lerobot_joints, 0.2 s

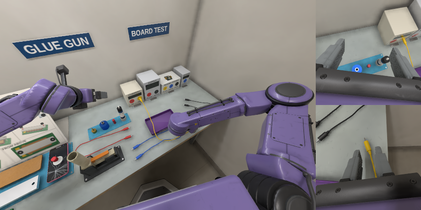R joints 113 50 54 138 7 141 94, 395 -290 831, 32 -67 -66, -90 -44 0, 30. L joints 115 64 85 128 44 84 37, 533 188 1007, 74 -11 -67, -14 -99 0, 94. Torso joints 619. Base. Head -13 48. Camera 127 -18 1333, 65 -15 -74, -23 -97 0
{"right_j1.pos": 113.0, "right_j2.pos": 50.3, "right_j3.pos": 54.5, "right_j4.pos": 138.0, "right_j5.pos": 7.2, "right_j6.pos": 141.2, "right_j7.pos": 93.7, "right_grip.pos": 31, "left_j1.pos": 114.6, "left_j2.pos": 64.3, "left_j3.pos": 85.0, "left_j4.pos": 127.6, "left_j5.pos": 44.0, "left_j6.pos": 83.7, "left_j7.pos": 36.6, "left_grip.pos": 100, "t1.pos": 619.0, "forward.pos": 0.0, "left.pos": 0.0, "turn_left.pos": 0.0, "pan.pos": -13.1, "tilt.pos": 48.1}

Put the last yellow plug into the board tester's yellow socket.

{"right_j1.pos": 112.0, "right_j2.pos": 53.2, "right_j3.pos": 52.7, "right_j4.pos": 136.9, "right_j5.pos": 5.3, "right_j6.pos": 138.0, "right_j7.pos": 93.3, "right_grip.pos": 31, "left_j1.pos": 114.6, "left_j2.pos": 64.3, "left_j3.pos": 85.0, "left_j4.pos": 127.5, "left_j5.pos": 44.0, "left_j6.pos": 83.7, "left_j7.pos": 36.6, "left_grip.pos": 100, "t1.pos": 619.0, "forward.pos": -0.1, "left.pos": 0.0, "turn_left.pos": 0.0, "pan.pos": -13.0, "tilt.pos": 48.0}
